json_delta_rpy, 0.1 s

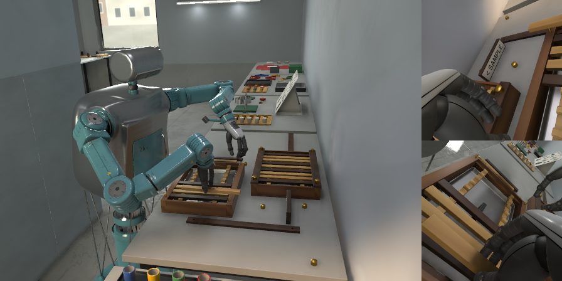R 453 -72 98, 1 0 -100, -21 98 0, 17, tips 15 30 124, 24 62 125, 6 63 125. L 458 180 137, 0 0 -100, -94 34 0, 25, tips 15 -26 124, 23 -67 125, 6 -67 125. Base. Camera 1031 -1109 686, -45 83 -33, 89 46 -4

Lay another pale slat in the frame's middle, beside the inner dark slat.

{"right": {"position": {"x": -12.3, "y": 19.4, "z": -1.3}, "rotation": {"roll": 0.3, "pitch": 0.3, "yaw": 0.6}, "grip": 0.03}, "left": {"grip": 0.27}}
